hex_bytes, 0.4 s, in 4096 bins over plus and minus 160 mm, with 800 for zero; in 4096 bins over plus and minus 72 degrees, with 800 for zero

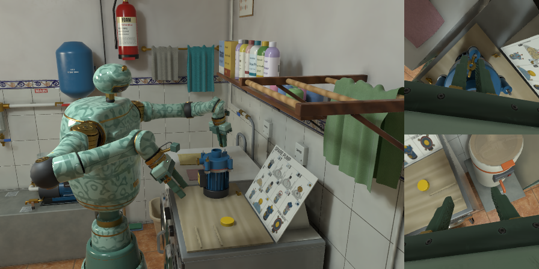R -67 503 1057, 62 79 -2, -4 1 -100, 64. L 103 543 1668, 16 97 17, 70 1 -72, 15. Base. Camera 797, 0 28 96, 100 0 0

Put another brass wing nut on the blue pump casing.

8008008008008008006A786485183C7EA826856FF5800800800
